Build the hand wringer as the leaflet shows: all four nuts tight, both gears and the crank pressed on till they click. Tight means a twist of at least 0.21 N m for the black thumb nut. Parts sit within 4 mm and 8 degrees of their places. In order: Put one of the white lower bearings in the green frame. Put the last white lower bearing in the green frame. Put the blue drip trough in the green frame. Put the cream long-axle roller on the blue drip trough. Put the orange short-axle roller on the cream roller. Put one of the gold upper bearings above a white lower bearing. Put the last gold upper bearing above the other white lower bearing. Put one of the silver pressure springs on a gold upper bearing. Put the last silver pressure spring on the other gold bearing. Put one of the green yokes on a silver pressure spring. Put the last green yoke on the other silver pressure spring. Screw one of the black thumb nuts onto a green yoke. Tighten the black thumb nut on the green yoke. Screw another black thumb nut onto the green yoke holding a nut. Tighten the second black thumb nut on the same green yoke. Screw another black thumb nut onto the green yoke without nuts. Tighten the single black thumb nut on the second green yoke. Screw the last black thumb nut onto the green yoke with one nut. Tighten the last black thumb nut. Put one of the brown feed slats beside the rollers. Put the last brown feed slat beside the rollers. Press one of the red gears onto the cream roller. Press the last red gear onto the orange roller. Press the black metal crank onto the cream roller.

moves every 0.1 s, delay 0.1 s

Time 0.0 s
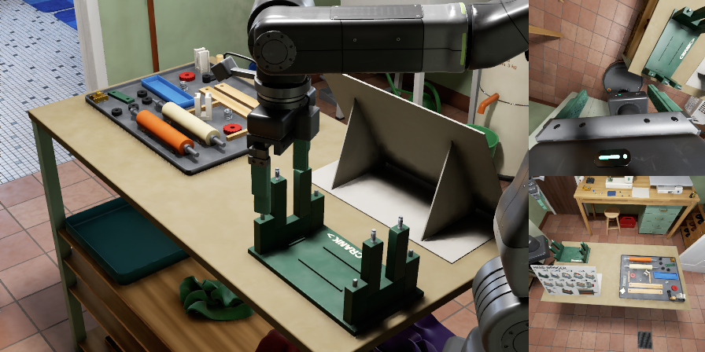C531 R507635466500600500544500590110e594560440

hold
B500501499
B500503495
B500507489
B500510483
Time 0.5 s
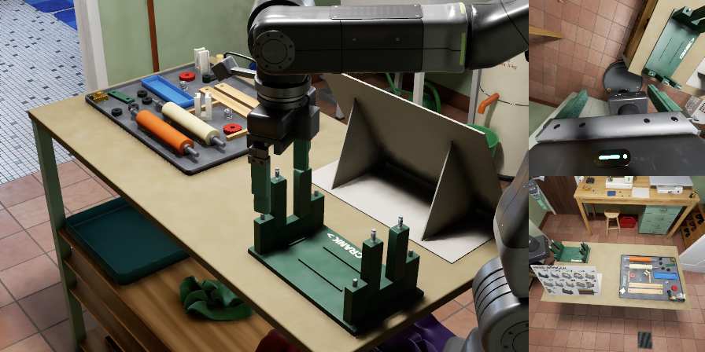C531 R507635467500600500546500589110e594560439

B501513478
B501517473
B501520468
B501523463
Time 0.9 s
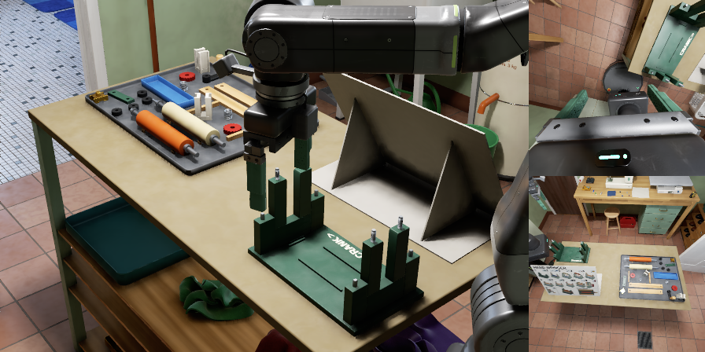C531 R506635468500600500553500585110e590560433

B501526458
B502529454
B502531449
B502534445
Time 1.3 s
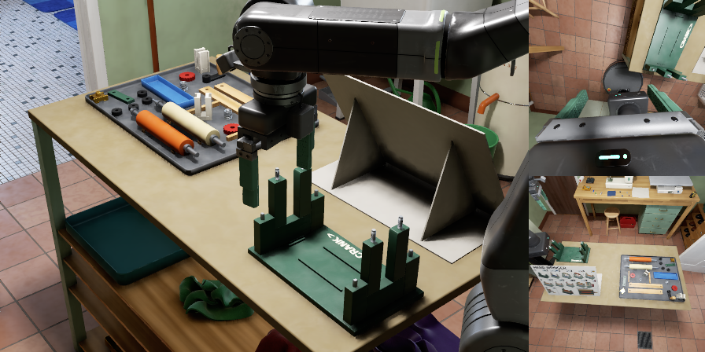C531 R506635470500600500564500577110e584560424

B503537441
B503539437
B503541433
B504543429
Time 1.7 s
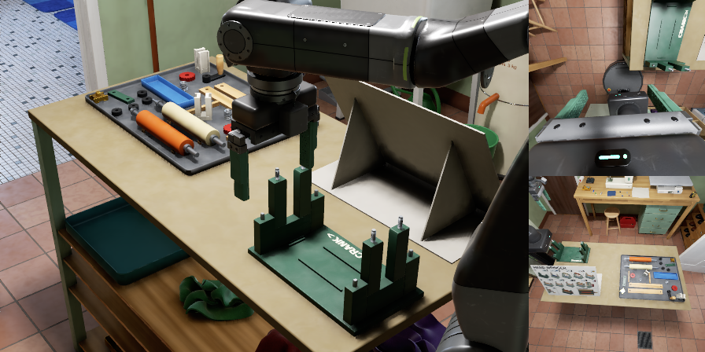C531 R505635472500600500577500563110e573560413

B504545427
B504547424
B504548422
B505549420
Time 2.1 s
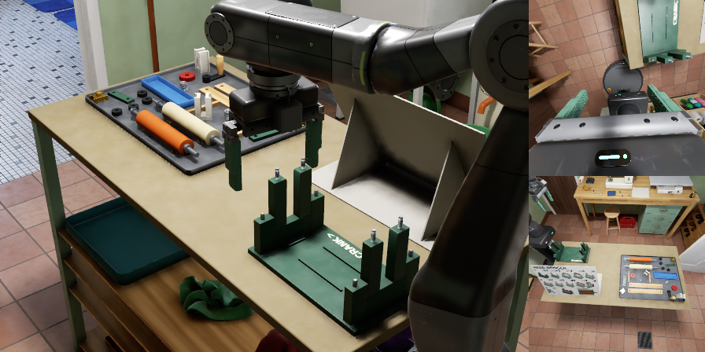C531 R505635476500600500590500544110e557560402

B505551418
B505552416
B505552415
B505552414
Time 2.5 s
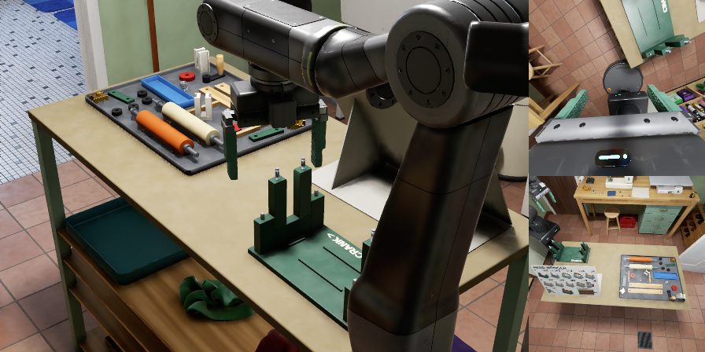C531 R505635480500600500598500520110e538560395

B505553414
B505553414
B505552415
B505552415
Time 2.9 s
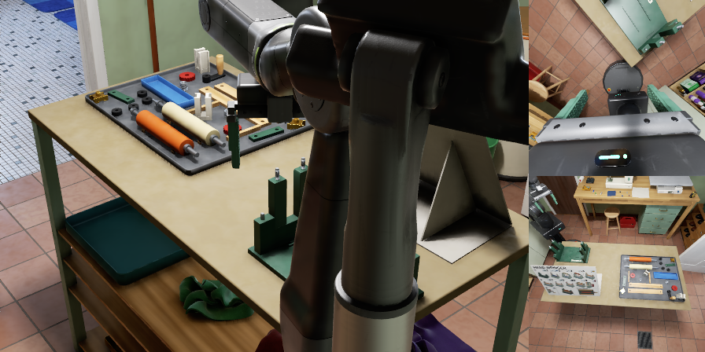C531 R507635483500600500600500494110e517560393

B505552416
B505551417
B505550419
B504549421
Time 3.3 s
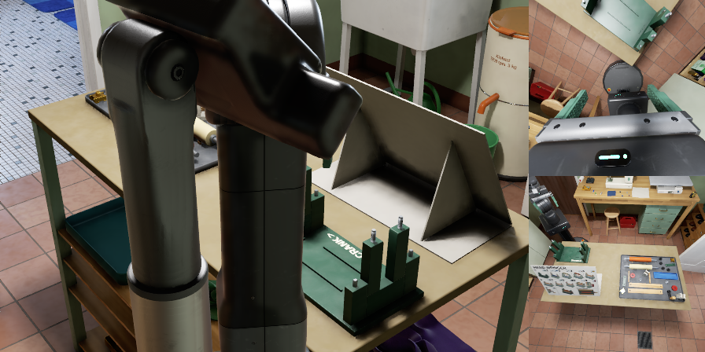C531 R509635487500600500595500469110e496560397

B504547423
B504545425
B504544428
B504542432
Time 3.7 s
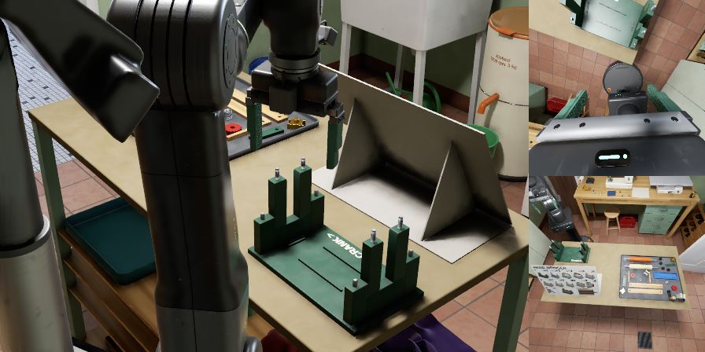C531 R513635489500600500586500448110e479560404

B503540436
B503537439
B502535443
B502533447
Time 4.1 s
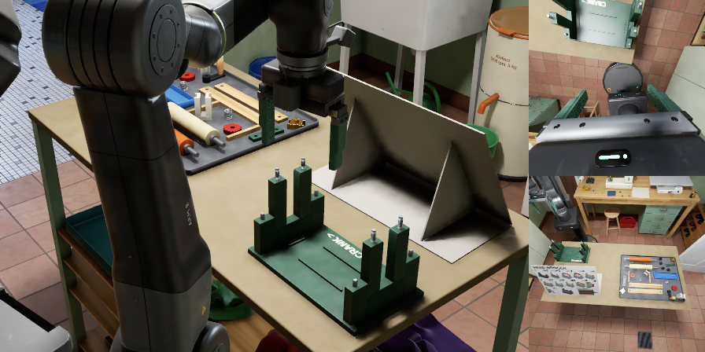C531 R515635490500600500574500433110e467560413

B502530452
B502527456
B501524461
B501521466
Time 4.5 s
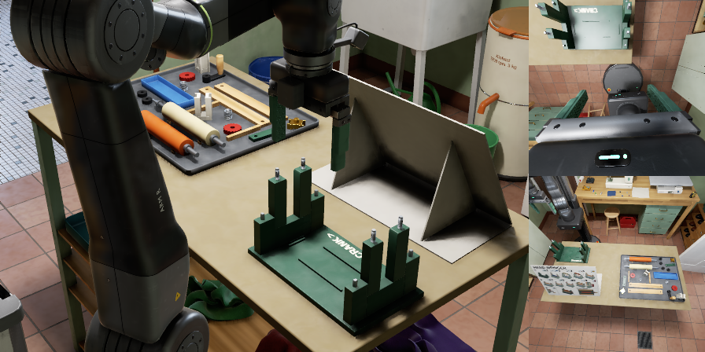C531 R517635491500600500565500424110e459560421

B501518471
B501514476
B500511482
B500508487
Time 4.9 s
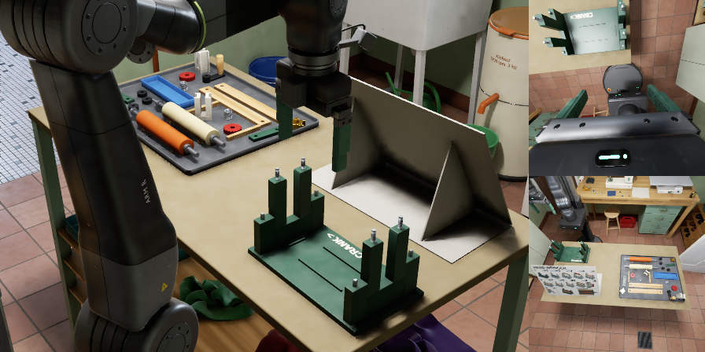C531 R519635491500600500559500419110e455560426

B500505492
B500503497
B500505500
B501510500
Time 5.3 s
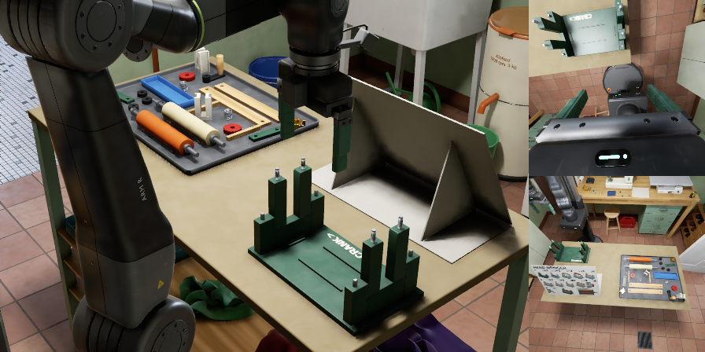C531 R518635491500600500558500418110e454560428

B502517500
B502525501
B502531501
B503537500
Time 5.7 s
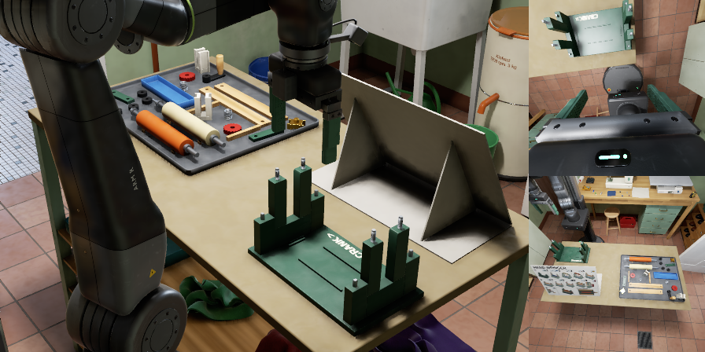C531 R513635500500600500558500418110e449560436

B504543500
B504548500
B504553500
B505558500
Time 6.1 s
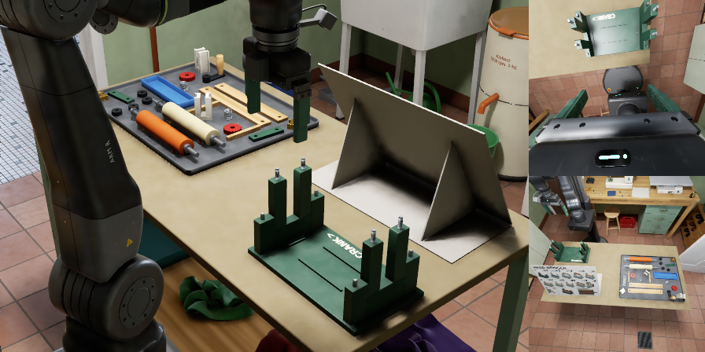C531 R503635518500600500558500418110e438560454

B505562501
B505565501
B506567500
B506569500
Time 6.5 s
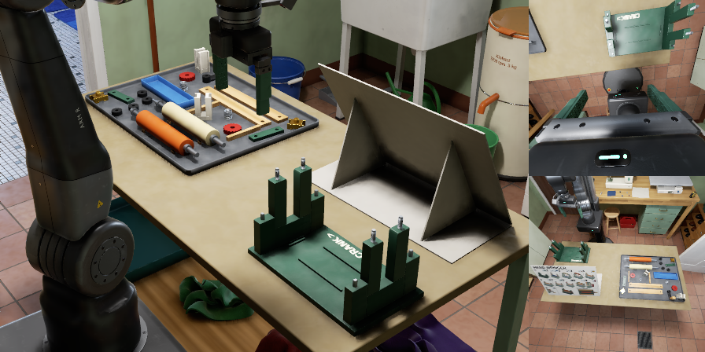C531 R488635542500600500558500418110e424560478

B506571500
B506572501
B506572501
B506572500
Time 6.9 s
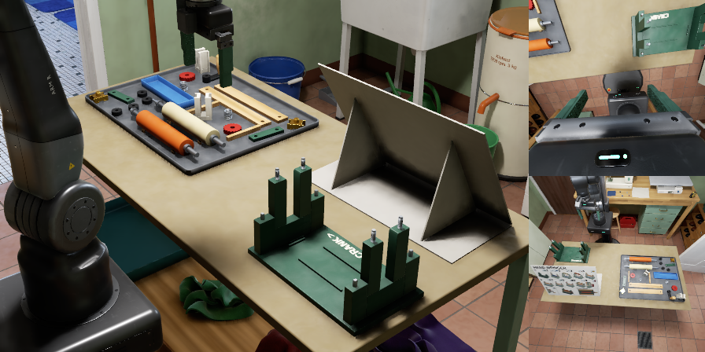C531 R472635570500600500558500419110e408560505

B506571500
B506569501
B505566501
B505563500
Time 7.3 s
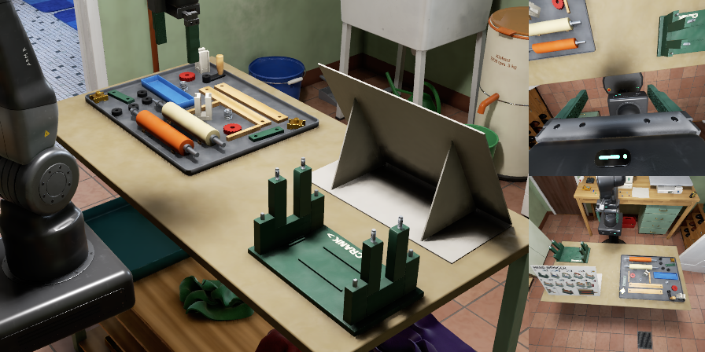C531 R457635596500600500558500419110e392560531

B505559500
B505555500
B504551500
B504546500
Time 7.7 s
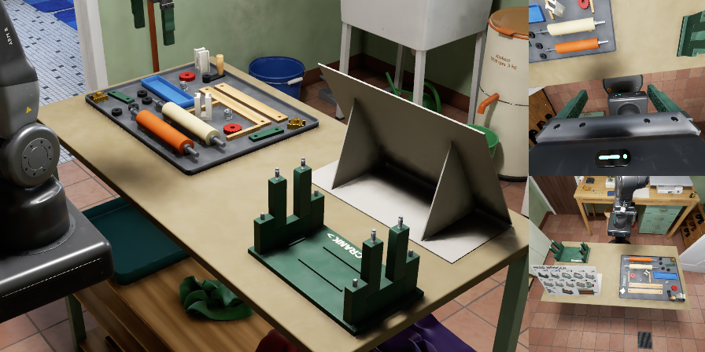C531 R444635617500600500558500419110e380560553

B503540501
B503534501
B502527500
B502521500
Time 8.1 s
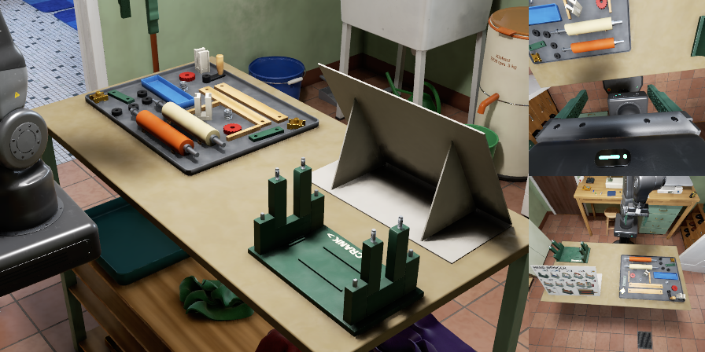C531 R436635630500600500558500419110e372560566

B501514500
B501508500
hold
hold
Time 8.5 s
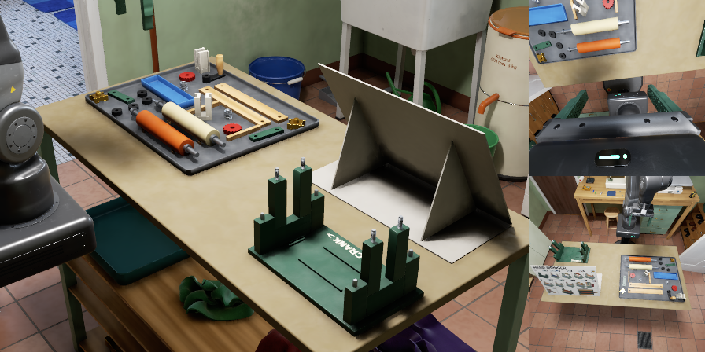C531 R434635634500600500558500419110e370560569

B500501500
B500503500
B500504500
B500505500
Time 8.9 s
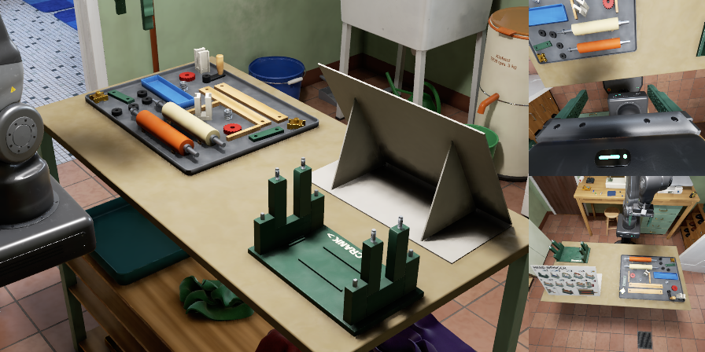C531 R434635634500600500558500419110e369560570

B501505500
B501506500
B501507500
B500508500
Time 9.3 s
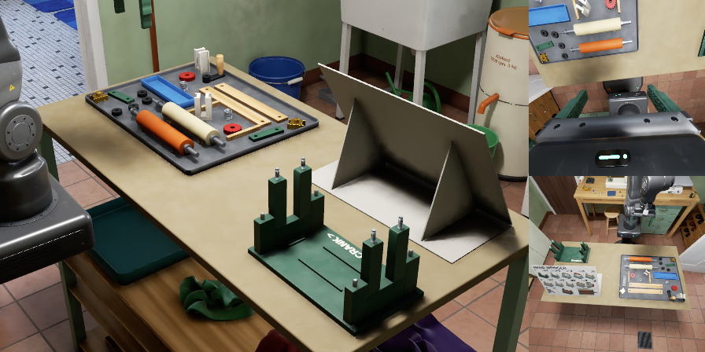C531 R432635637500600500558500419110e368560572

B500508500
B501509500
B501509500
B501510500
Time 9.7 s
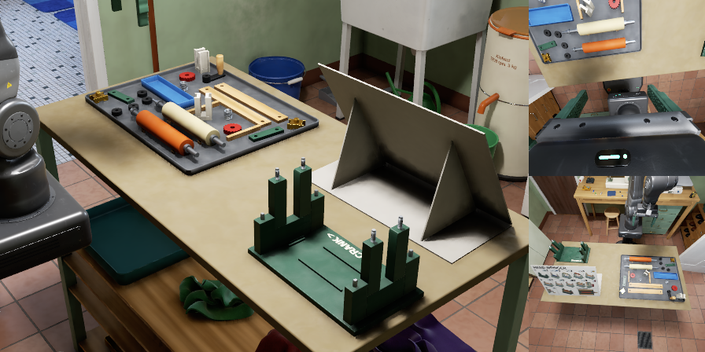C531 R430635640500600500558500419110e366560576

B501510500
B501510500
B501510500
B501511500
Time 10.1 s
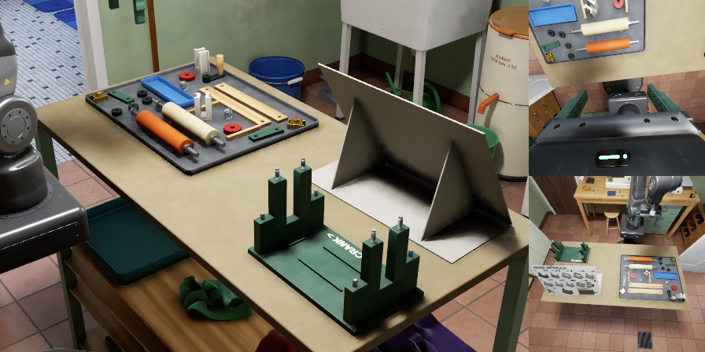C531 R428635644500600500558500419110e364560579

B501511500
B501511500
B501511500
B500510500
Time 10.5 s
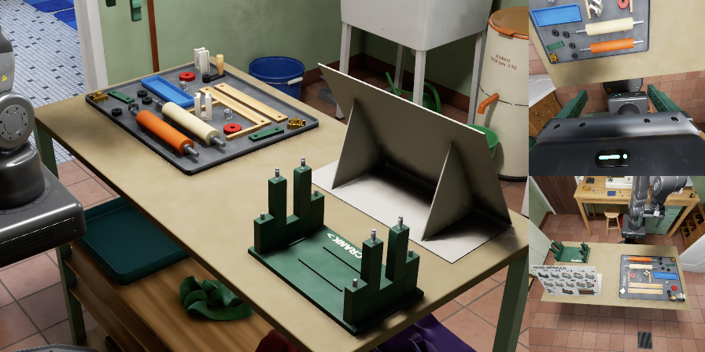C531 R426635648500600500558500419110e362560584

B500510500
B501510500
B501509500
B501508500
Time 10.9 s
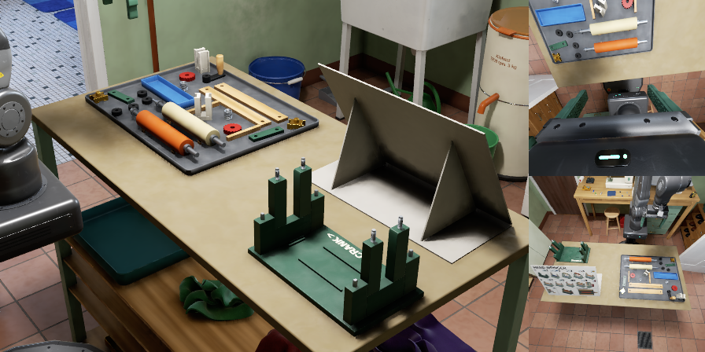C531 R423635652500600500558500419110e359560587

B501508500
B501508500
B500507501
B500506501
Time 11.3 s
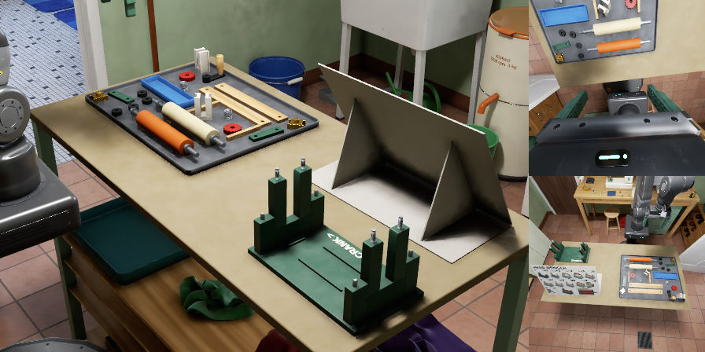C531 R422635655500600500558500419110e358560590

B500505500
B501504499
B501503500
B500503500
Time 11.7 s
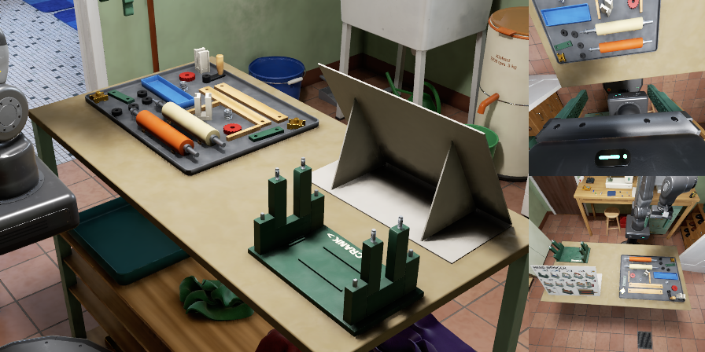C531 R421635656500600500558500419110e357560592

hold
hold
hold
hold
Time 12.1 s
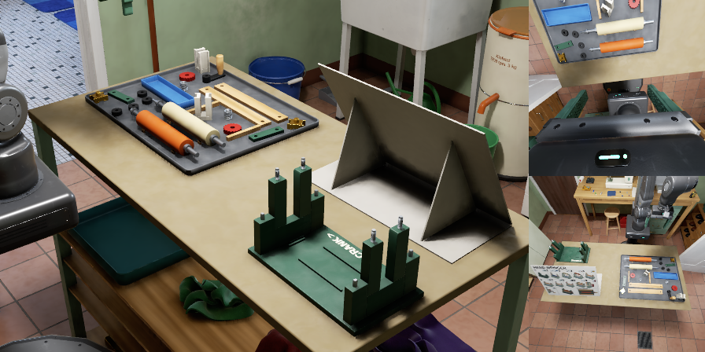C531 R420635656500600500558500419110e356560592

hold
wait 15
R504499512500496500500
R508499525501491499494
R512508538501487498500
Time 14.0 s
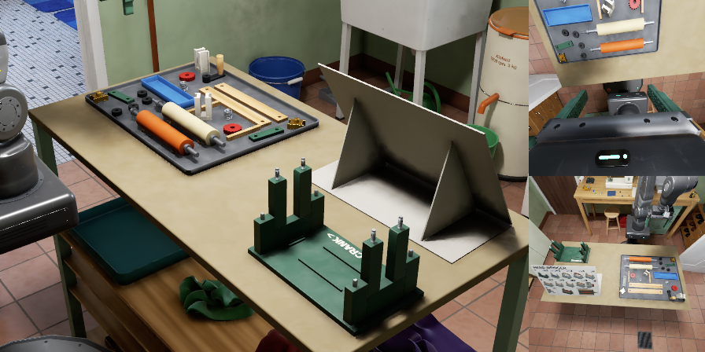C531 R422635660500600500562500421110e359559596

R514518545502485498488
R515524548502484499500
R515525547502483499494
R514525546503483498500
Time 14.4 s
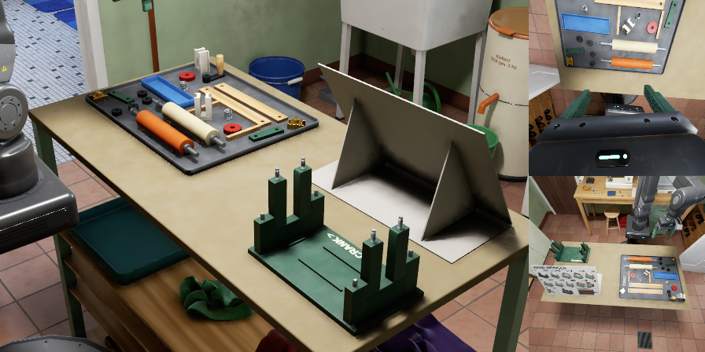C531 R428643679502600502578500437092e369560613

R514526546503483498493
R514526546503484499500
R514526546503484499494
R513526546503483499500
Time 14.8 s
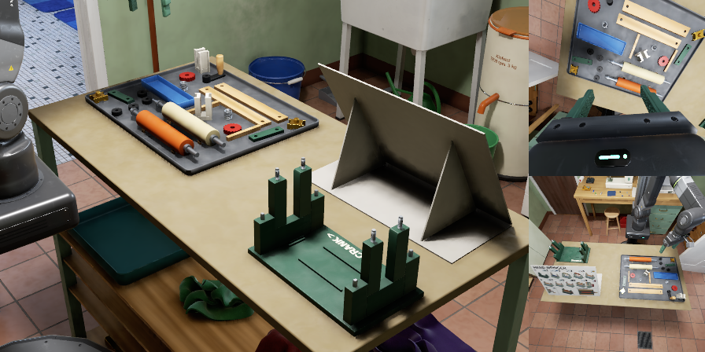C531 R435654699503600506591500459079e379565631

R513526546503483499494
R514526545504483499500
R514526545504483499494
R513526545503484500500
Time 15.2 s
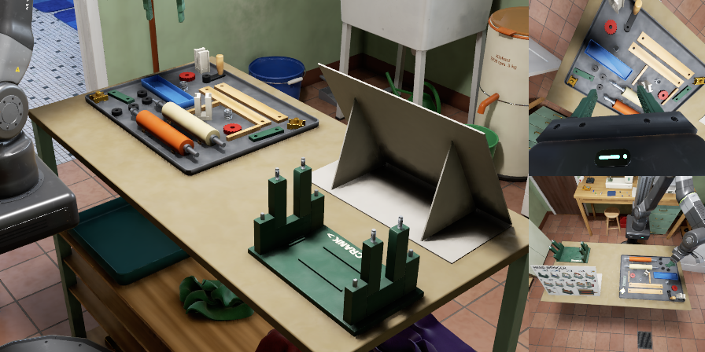C531 R441666720502599511599500483067e387574648

R513526545503484500494
R513526545503483500500
R513526545504483500493
R513527545504483500500
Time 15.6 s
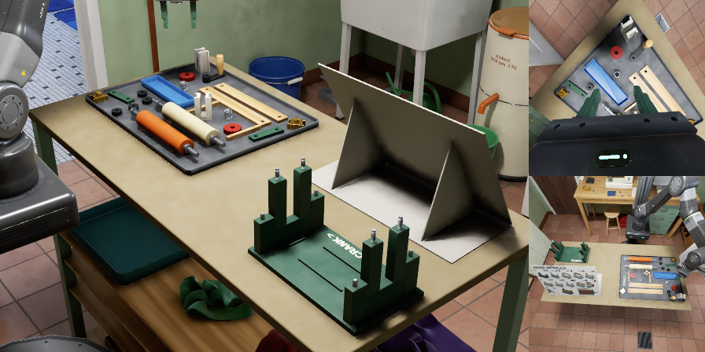C531 R447678740498599514600501509054e396589665

R513527544503484500494
R513527543503484500500
R512527541503484501500
R510525534503486501500
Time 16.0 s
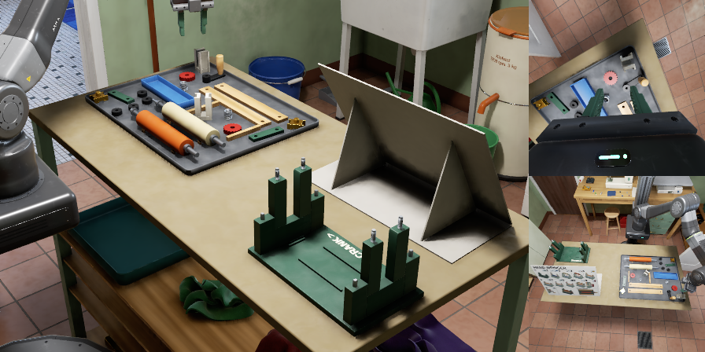C531 R453690759494598517594500533048e403609680

R508522525503489500500
R504516513502494500500
R501511504501498500500
R500505499
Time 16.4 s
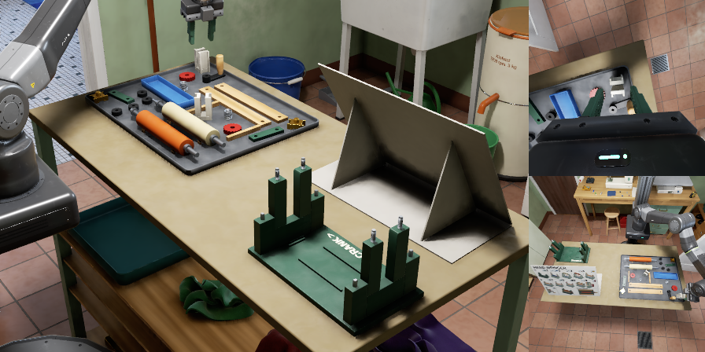C531 R456699769490598518589500545048e406621686

hold
hold
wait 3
R500498498
hold
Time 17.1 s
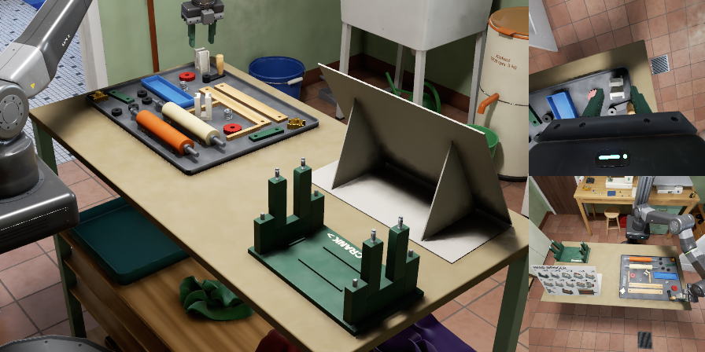C531 R456700769491598518589500545048e406621686

R499498498
hold
hold
R500499498
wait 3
